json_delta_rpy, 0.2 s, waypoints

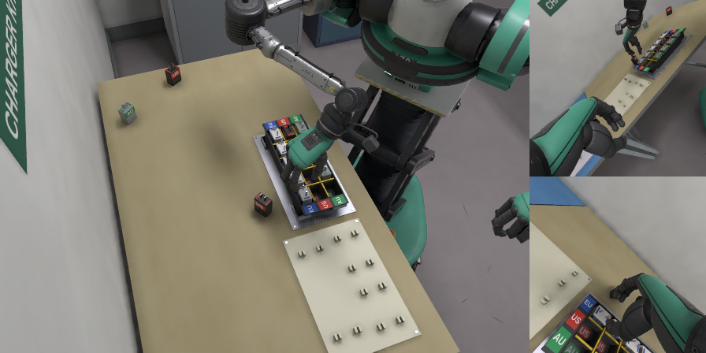R 485 -39 916, 0 0 -100, 90 -43 0, 40, tips 15 20 124, 24 74 126, 6 75 125, -10 40 64, -22 40 58. L 401 372 1004, 3 -4 -100, -62 78 -5, 13, tips 15 -33 124, 24 -61 126, 6 -61 125, -10 -41 66, -22 -39 60. Base. Camera 1029 246 1751, -48 -35 -80, -60 80 0

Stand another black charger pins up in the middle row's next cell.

{"right": {"position": {"x": 11.6, "y": -8.9, "z": 8.0}, "rotation": {"roll": 0.6, "pitch": 1.6, "yaw": 17.2}, "grip": 0.42, "thumb": {"thumb_x": 0.1, "thumb_y": -0.5, "thumb_z": 0.0}, "index": {"index_x": 0.0, "index_y": 0.2, "index_z": 0.0}, "middle": {"middle_x": 0.0, "middle_y": 0.2, "middle_z": 0.0}, "ring": {"ring_x": 0.0, "ring_y": 0.0, "ring_z": 1.4}, "little": {"little_x": 0.0, "little_y": 0.0, "little_z": 2.0}}, "left": {"position": {"x": -0.3, "y": 0.1, "z": 0.1}, "grip": 0.15, "middle": {"middle_x": 0.0, "middle_y": -0.1, "middle_z": 0.0}, "ring": {"ring_x": 0.0, "ring_y": -0.1, "ring_z": -0.5}, "little": {"little_x": 0.2, "little_y": 0.0, "little_z": 0.0}}, "base": {"forward": -0.1, "left": 0.0, "turn_left": 0.0}}
